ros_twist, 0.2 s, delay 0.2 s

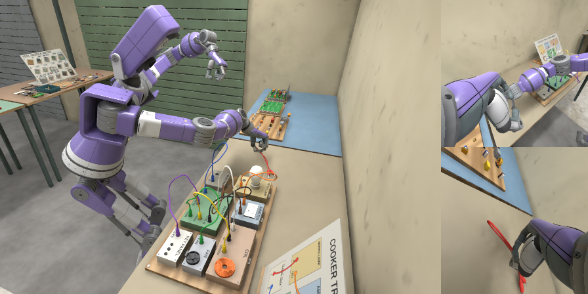R 656 52 38, 14 -37 -92, 94 35 0, 0, tips 17 41 107, 19 54 108, 6 45 64, -10 43 56. L 426 192 362, -24 -29 -93, -76 64 0, 13, tips 17 -27 107, 17 -67 107, 6 -43 74, -10 -40 66. Base. Camera 395 -999 694, 5 86 -50, 100 -5 1

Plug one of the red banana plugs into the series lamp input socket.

right_twist: {linear: {x: 0.003, y: -0.076, z: 0.170}, angular: {x: 0.09, y: 0.03, z: 0.05}}
right_gripper: {position: 0.000}
right_thumb: {thumb_x: 0.000, thumb_y: 0.000, thumb_z: 0.000}
right_index: {index_x: 0.000, index_y: 0.000, index_z: 0.000}
right_middle: {middle_x: 0.000, middle_y: 0.000, middle_z: 0.000}
right_ring: {ring_x: 0.000, ring_y: 0.000, ring_z: 0.000}
left_twist: {linear: {x: 0.000, y: 0.000, z: 0.000}, angular: {x: 0.00, y: 0.00, z: 0.00}}
left_gripper: {position: 0.014}
left_thumb: {thumb_x: 0.000, thumb_y: 0.000, thumb_z: 0.000}
left_index: {index_x: 0.000, index_y: 0.000, index_z: 0.000}
left_middle: {middle_x: 0.000, middle_y: 0.000, middle_z: 0.000}
left_ring: {ring_x: 0.000, ring_y: 0.000, ring_z: 0.000}
cmd_vel: {linear: {x: 0.000, y: 0.000}, angular: {z: 0.00}}
